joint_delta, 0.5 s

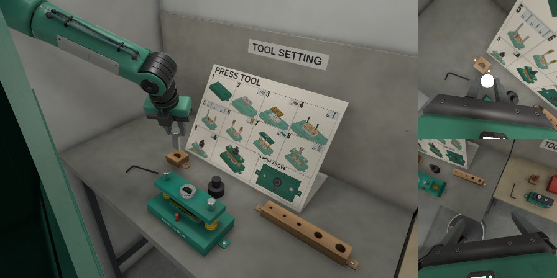R joints 25 36 -31 135 -130 101 12, 452 -153 300, 29 30 -91, 73 -69 0, 110. L joints 26 81 -60 120 39 -66 -83, 437 484 152, 29 26 -92, 69 -72 2, 31. Torso joints 863. Base. Camera 150 -91 555, 47 68 -56, 82 -57 0

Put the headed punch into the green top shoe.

L511442505648462323600485 B500500500
